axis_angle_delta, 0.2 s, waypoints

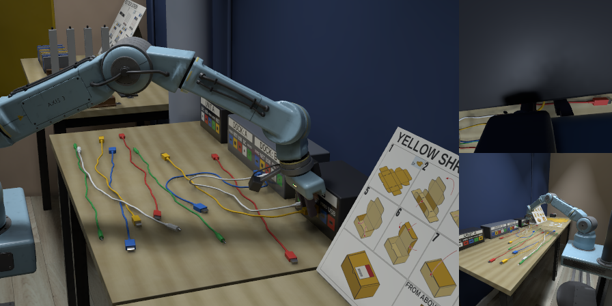R 728 -264 47, 27 0 -96, 0 -100 0, 20. Base. Camera 126 -1444 608, 32 89 -32, 94 -34 0

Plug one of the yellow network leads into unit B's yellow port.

position: 0.0 0.0 0.0; rotation: 0.67 -0.13 0.73 0.2; gripper: 2.9
base: 0.0 0.0 0.0
